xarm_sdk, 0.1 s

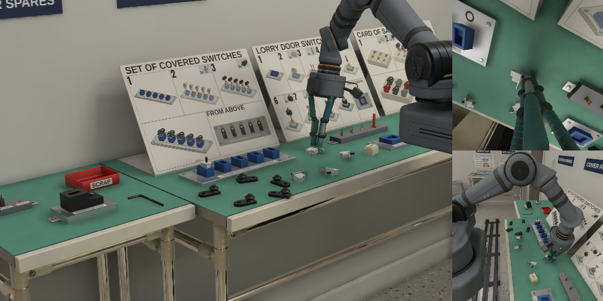R 468 100 18, -3 24 -97, 91 -38 -12, 6. Base. Camera -892 1603 601, 73 -63 -28, -66 -75 -2
arm.set_servo_cartesian([467.7, 100.2, 18.2, -172.8, -11.8, 65.7])
arm.set_gripper_position(41)
base.move(0.0, 0.0, 0.0)

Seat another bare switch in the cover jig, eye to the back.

arm.set_servo_cartesian([467.5, 102.4, 26.2, -172.8, -11.8, 65.2])
arm.set_gripper_position(0)
base.move(0.0, 0.1, 0.0)
